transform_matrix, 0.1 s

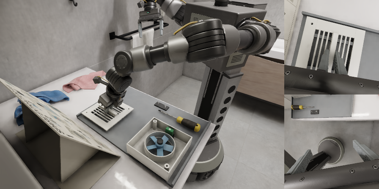R 354 -152 273, 14 41 -90, 71 -68 -20, 110. L 681 103 45, 21 -37 -90, -87 -49 0, 14. Base. Camera 758 675 527, -32 -74 -59, -92 39 0
right matrix: 0.696 0.705 0.137 0.354 0.607 -0.679 0.413 -0.152 0.384 -0.204 -0.900 0.273; gripper: 0.110
left matrix: 0.437 -0.874 0.211 0.681 -0.791 -0.485 -0.373 0.103 0.428 -0.004 -0.904 0.045; gripper: 0.014
base: 0.000 0.000 0.000

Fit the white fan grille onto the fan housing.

left matrix: 0.437 -0.874 0.211 0.681 -0.791 -0.485 -0.373 0.103 0.429 -0.004 -0.903 0.049; gripper: 0.000
